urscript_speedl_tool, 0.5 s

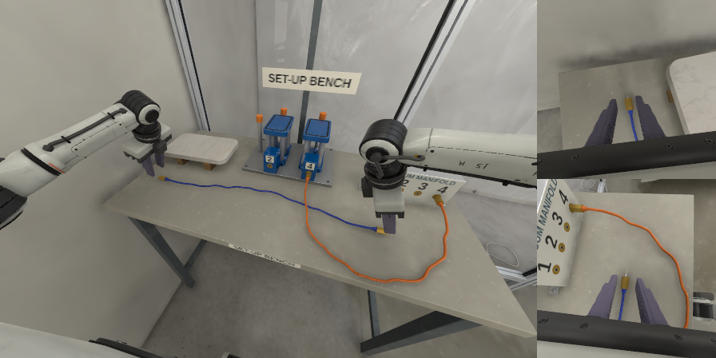R 312 388 276, 44 90 1, -30 15 -94, 36. L -396 386 497, -36 90 25, 34 -12 93, 36. Camera 1272, 0 66 75, 100 0 0

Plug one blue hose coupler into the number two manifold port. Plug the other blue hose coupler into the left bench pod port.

speedl(in_tool([-0.036, -0.004, 0.078, -0.26, 0.00, -0.11]), a=5) # right
rq_move(183) # right
speedl(in_tool([-0.038, 0.005, 0.080, 0.26, 0.00, -0.01]), a=5) # left
rq_move(183) # left
